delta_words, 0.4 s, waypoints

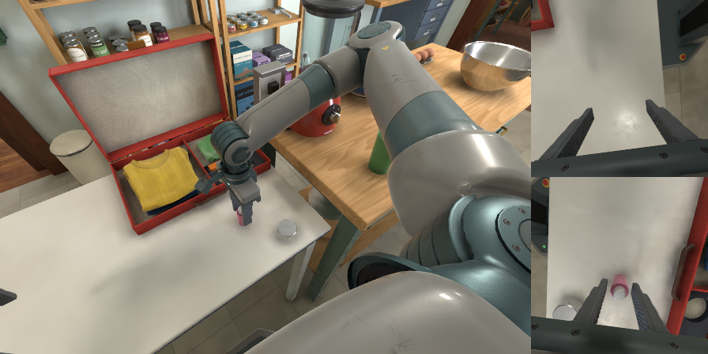R -64 577 358, 0 100 0, -56 0 83, 46. L -449 481 69, 0 100 0, 56 0 -83, 100. Base. Camera 623, 0 76 65, 100 0 0

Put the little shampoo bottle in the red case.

R down 7 tipaway 0 close 4 L right 0 B500500500
